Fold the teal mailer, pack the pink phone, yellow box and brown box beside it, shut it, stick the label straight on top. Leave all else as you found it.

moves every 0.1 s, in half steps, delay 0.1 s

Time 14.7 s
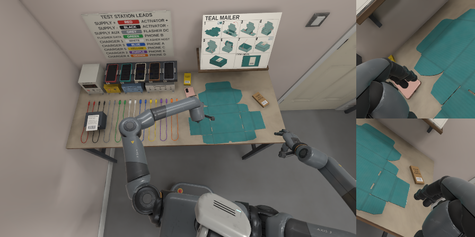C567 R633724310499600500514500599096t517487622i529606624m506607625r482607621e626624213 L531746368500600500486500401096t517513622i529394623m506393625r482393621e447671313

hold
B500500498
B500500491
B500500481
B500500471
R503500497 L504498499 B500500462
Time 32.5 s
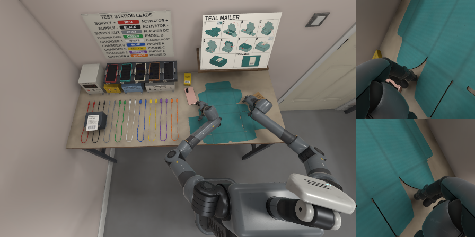C567 R623775392524597503466506594096t517487622i529606623m506607625r482607621e669723292 L535774384464593500487495401096t517513622i529394623m506393625r482393621e494725289

R501504501 L500504500
R500508500 L500506500
L500506500
R500502500
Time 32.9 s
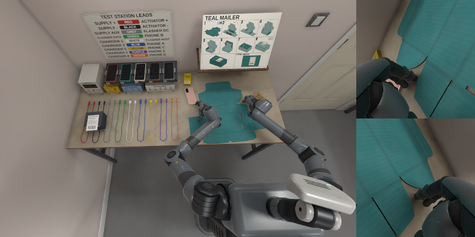C567 R623775392524597503466506594096t517487622i529606623m506607625r482607621e669723292 L535774384464593500487495401096t517513622i529394623m506393625r482393621e494725289

hold
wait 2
R501504501
R501508501
hold
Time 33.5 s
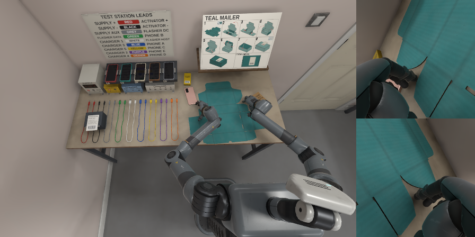C567 R624776392524597503466506594096t517487622i529606623m506607625r482607621e669723292 L535774384464593501487496401096t517513622i529394623m506393625r482393621e494725289

hold
hold
R494502486 L507502487
R490502468 L514502472
R492502453 L514502460
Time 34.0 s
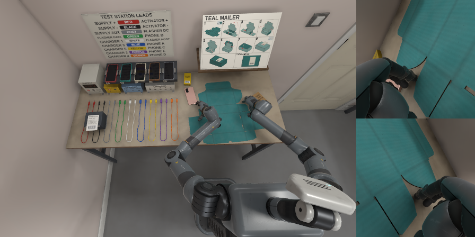C567 R623776391524597503466505594096t517487622i529607623m506607625r482607621e669723291 L536774383464593500487496401096t517513622i529393623m506393625r482393621e493725288

R499502446 L509500453
R499502441499502499500i500498501 L505500449499504501500i500502501
R501504436499504499500 L504502448
R502504435e528506460 L502502446497504500500e474504472
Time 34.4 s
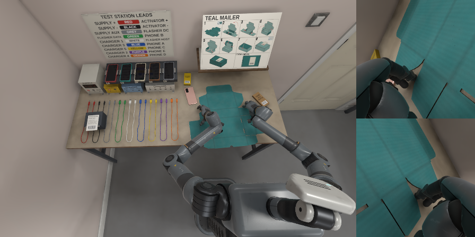C567 R622776380524597504467505594096t517487622i529607623m506607625r482607621e674726284 L538774373464593501486495401096t517513622i529393623m506393625r482393621e490727283

R502504435497504500500i500497501e528502460 L502502446499504499500i500502501e474502472
R502504438497504500500 L501502450499504501500
R504504442497504500500 L502502455499504501500
R505504452i500497501 L502502463
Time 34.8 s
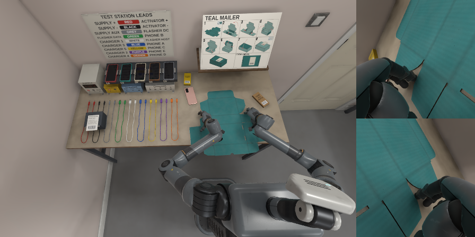C567 R623776366524597503470504595096t517487622i529607623m506607625r482607621e680727275 L539774362464593502483495402096t517513622i529394623m506393625r482393621e485728276

R507504462499502499500i500496501 L501502470499502499500
R507504476 L498500482
R510500490i500496502 L494498494
R513486504 L490484507
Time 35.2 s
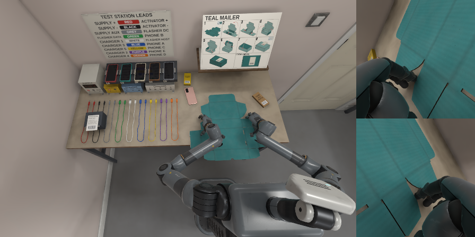C567 R624776358524597503471504596096t517487622i529607623m506607625r482607621e683728269 L539774356464593503481496402096t517513622i529394624m506393625r482393621e483729272

R516466513 L485464516
R514432514i500499500 L485432516i500499500
R511412508i500502499 L487414507i500498499
R507438501i500503499 L493438501
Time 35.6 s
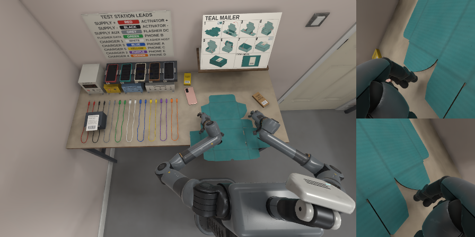C567 R627769360524597502471505596096t517487622i529603624m506607625r482607621e685725270 L536766358464593502481495402096t517513622i529395624m506393625r482393621e481727274

R501476499 L497476500
L499498501499500501500
hold
hold
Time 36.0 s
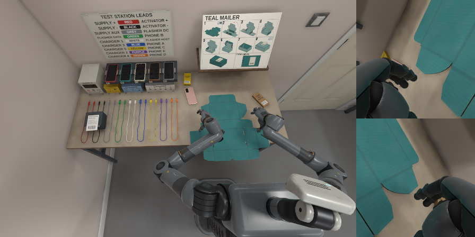C567 R628761360524597502471505596096t517487622i529606623m506607625r482607621e686723272 L535758358464593502481495402096t517513622i529394623m506393625r482393621e480725275

hold
Lt505497501i500498499
Lt533477502i501489495m500492499r500497499
Lt557447490i502479489m500480496r499488495
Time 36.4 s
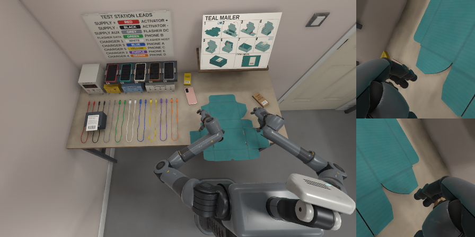C567 R628761360524597502471505596096t517487622i529606623m506607625r482607621e686723272 L535758358464593502481495402096t518512622i529393623m506393625r482393621e480725275

Lt553421470i504469477m500466486r498476488
Lt516412454i503478482m500469484r497473484
Lt487434462i502486487m500480487r498477482
Li501494493m500490491r499487488
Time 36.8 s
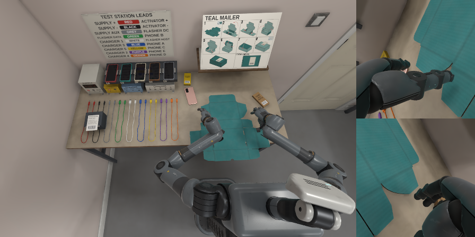C567 R628761361524597502471505596096t517487622i529606623m506607625r482607621e686723272 L535758358464593502481495402055t583434596i532365605m506360613r480370610e480725275

Lt487488494m500493493r499493493
Lt491494498i500497496
Rt505503501i500502499
Rt534523502i501512494m500508499r500503499 Lt498499499
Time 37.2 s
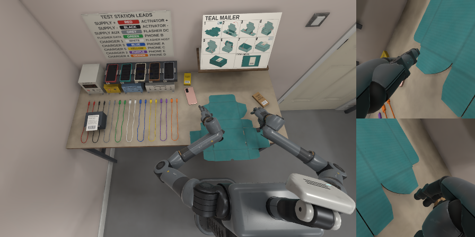C567 R628761361524597502471505596096t517487622i529606623m506607625r482607621e686723272 L535758358464593502481495402028t562399575i533361602m506347602r478356597e480725275

Rt557553490i502521488m500520496r499512495 Lt500500499
Rt553580470i504531477m500534486r498524488 Lt499500500
Rt516588454i503522482m500531484r497527484
Rt488565462m500520487r498523482
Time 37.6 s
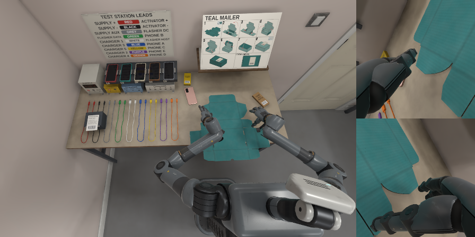C567 R628761361524597502472505596076t575535613i531628611m506628620r481620616e686723272 L535758358464593502481495402027t559397574i533361601m506347602r478356597e480725275

Rt479535480i501506493m500510491r499513488
Rt487513493m500507493r499507493
Rt492506498
R494502492500496503500t494503499 L492506503503506494500e481492487
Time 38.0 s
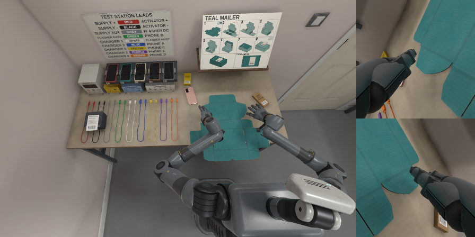C567 R628761361524597502472505596030t564600575i533642597m506650604r478643598e686723272 L535758358464593502481495402027t558397574i533361601m506347602r478356597e480725275

R483506478503490508500 L476514507508516483500
R476508465506484514500m500500499 L465520510514522474500
R473508459507480515500 L463522512517522472500
R473510459506480514500 L463524514515524473500
